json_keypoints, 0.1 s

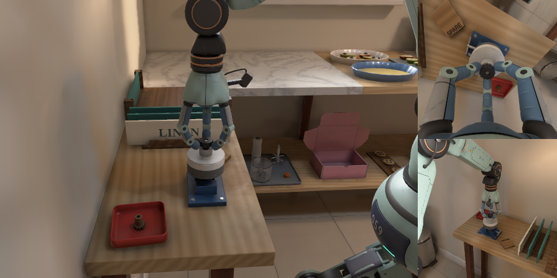R 452 -43 126, 0 0 -100, 11 99 0, 28, tips 0 -22 146, 19 11 147, -19 11 146. Base. Camera 501 572 456, -8 -88 -47, -100 8 1
{"arm": {"points": [452.7, -43.3, 245.5, 449.8, -67.4, 125.6, 455.1, -19.4, 125.5], "thumb": [0.0, -21.6, 146.4], "index": [19.3, 11.4, 146.8], "middle": [-19.5, 11.3, 146.5]}, "base": [0.0, 0.0, 0.000]}

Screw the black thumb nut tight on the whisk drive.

{"arm": {"points": [452.7, -43.3, 244.6, 447.4, -63.3, 124.6, 457.5, -23.6, 124.5], "thumb": [0.0, -18.9, 146.4], "index": [16.9, 9.5, 146.8], "middle": [-15.6, 9.4, 146.5]}, "base": [-0.2, 0.0, 0.000]}
